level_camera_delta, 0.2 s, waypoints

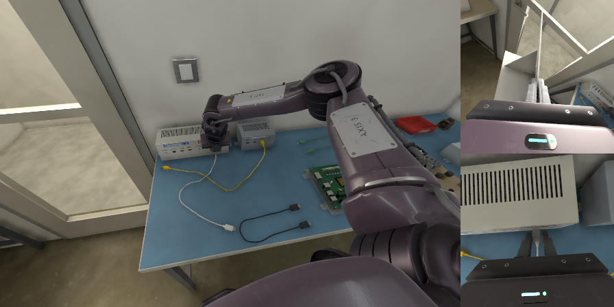R -65 535 550, -9 89 44, 98 1 19, 22. L -676 219 27, -30 63 71, 72 -34 61, 3. Base. Head -25 46. Camera 598, 0 72 69, 100 0 0

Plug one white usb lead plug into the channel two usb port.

R501497498500500500500 L500500501500500500497 B500500500
